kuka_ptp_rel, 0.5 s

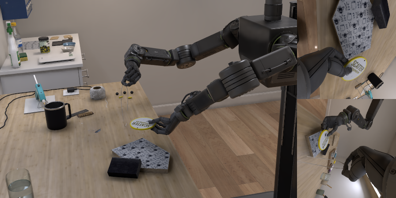R joints 53 35 -43 83 -69 54 62, 626 -76 210, 72 51 -47, -50 85 18, 0, tips 15 34 90, 16 43 91, 5 37 55, -8 35 49, -18 34 44. L joints 92 34 -126 115 8 -46 -90, 549 48 86, 82 -57 -2, -7 -14 99, 0, tips 14 -32 104, 18 -46 105, 3 -44 104, -11 -41 102, -24 -41 92. Torso joints 657. Camera 794 1388 728, -16 -92 -37, -98 19 -5

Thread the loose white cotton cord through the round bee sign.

R: PTP_REL {A1 1.04, A2 -10.79, A3 0.52, A4 -4.10, A5 0.58, A6 -0.52, A7 -16.51}
L: PTP_REL {A1 1.22, A2 1.53, A3 -0.83, A4 -1.66, A5 -0.07, A6 3.55, A7 -1.47}
L: GRIP(0.0)
L: SET_thumb({thumb_x -1.3, thumb_y 0.0, thumb_z -0.7})
L: SET_index({index_x -0.5, index_y 1.2, index_z -0.7})
L: SET_middle({middle_x 0.4, middle_y 1.2, middle_z 0.3})
